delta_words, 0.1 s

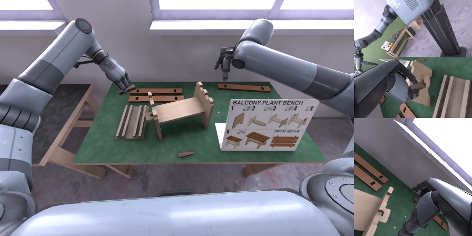R 218 340 518, 0 100 1, -6 -1 100, 77, tips 17 -13 122, 29 104 124, 6 58 106, -14 65 114. L -255 380 449, 10 99 11, -84 2 55, 3, tips 16 -33 124, 25 -59 125, 6 -45 64, -14 -43 57. Base. Camera 1442, 0 81 59, 100 0 0

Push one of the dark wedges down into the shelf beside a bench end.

R right 0 tipaway 0 close 8t500500500i500502500m500486473r501476454 L right 0 tipaway 0 close 3t502492498i499509497m500500500r500500499 B500500500
